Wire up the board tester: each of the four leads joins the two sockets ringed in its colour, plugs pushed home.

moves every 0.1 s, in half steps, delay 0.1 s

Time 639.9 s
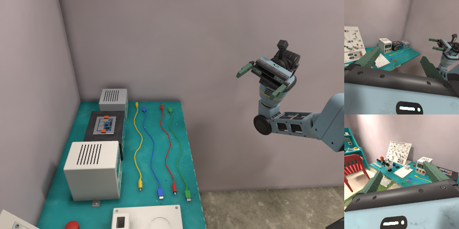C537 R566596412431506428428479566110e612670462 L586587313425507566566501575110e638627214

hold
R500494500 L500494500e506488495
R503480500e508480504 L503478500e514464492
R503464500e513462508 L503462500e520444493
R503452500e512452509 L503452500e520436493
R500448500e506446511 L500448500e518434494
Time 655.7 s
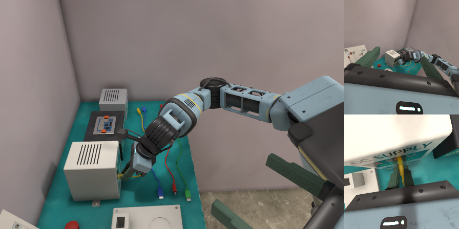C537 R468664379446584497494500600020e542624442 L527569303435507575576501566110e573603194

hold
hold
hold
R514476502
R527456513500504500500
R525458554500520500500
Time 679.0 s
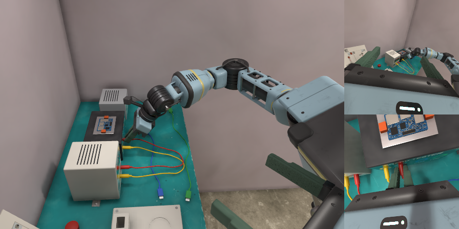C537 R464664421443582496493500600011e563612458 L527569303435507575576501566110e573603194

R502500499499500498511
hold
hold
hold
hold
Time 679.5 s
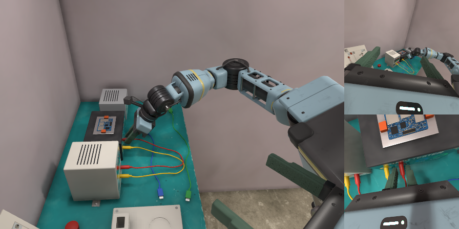C537 R464664421443582496493500600022e563612458 L527569303435507575576501566110e573603194

hold
R511476502
R523448501500496500500
R532430489501484502500
R539430476502470499504
R536456461502456499500
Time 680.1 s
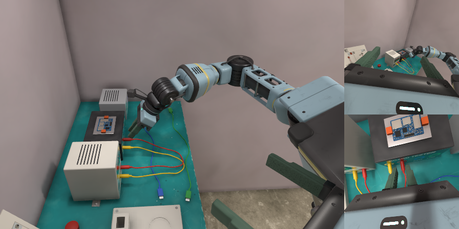C537 R469654420443582494488500599022e567609460 L527569303435507575576501566110e573603194

R528486454502446499500
R526500451500442497500
R526500451500442497500
R526500451502442499500
R527502453502442499500
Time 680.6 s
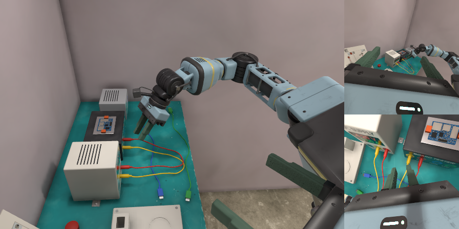C537 R476649410452583472448499585026e570607461 L527569303435507575576501566110e573603194

R528502454502442499500
R528502454502442499500
R528500454502442499500
R530500456502442499500
R530500456500442497500
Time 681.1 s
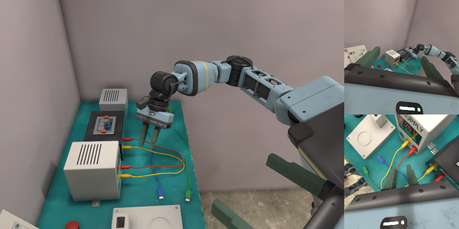C537 R485649395477585453409498540026e564610459 L527569303435507575576501566110e573603194

R531504457502442496500e459510478
R531518455502444499500e459514475
R528532454502448499500
R520546463502466499500
R511546477500486500500
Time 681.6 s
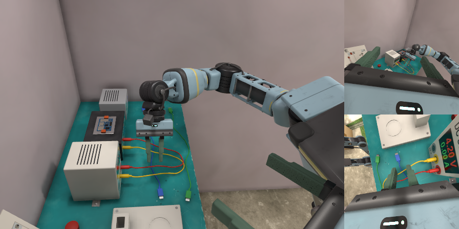C537 R493653383506586450401500488026e553615452 L527569303435507575576501566110e573603194

R506528491
hold
hold
hold
R506518488
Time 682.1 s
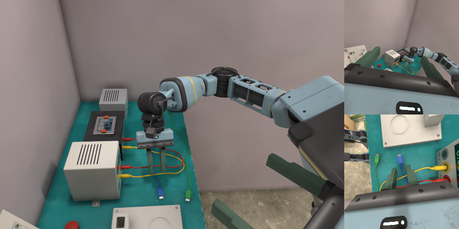C537 R494659380509586450402500482026e552617451 L527569303435507575576501566110e573603194

R512536476
R513546470
R511548472
R507542475
R504534482
